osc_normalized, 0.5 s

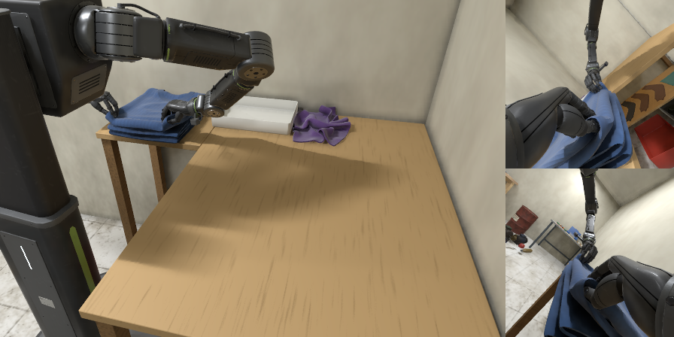R 394 -87 72, 3 56 -83, 4 83 56, 0, tips 14 40 101, 17 52 106, 2 50 105, -11 47 103, -24 46 92. L 384 127 73, 12 -55 -83, -18 81 -56, 0, tips 13 -32 106, 18 -45 106, 4 -45 107, -11 -40 103, -24 -40 92. Base. Camera -588 -723 612, 80 27 -54, 32 -95 0

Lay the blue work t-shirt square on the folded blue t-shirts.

[-0.102, -0.012, 0.022, 0.000, 0.000, 0.000, 1.00, 0.000, 0.000, 0.000, 0.000, 0.000, 0.000, 0.000, 0.000, 0.000, 0.000, 0.000, 0.000, 0.000, 0.000, 0.000, -0.107, -0.013, 0.018, 0.000, 0.000, 0.000, 1.00, 0.000, 0.000, 0.000, 0.000, 0.000, 0.000, 0.000, 0.000, 0.000, 0.000, 0.000, 0.000, 0.000, 0.000, 0.000, 0.000, 0.000, 0.000]
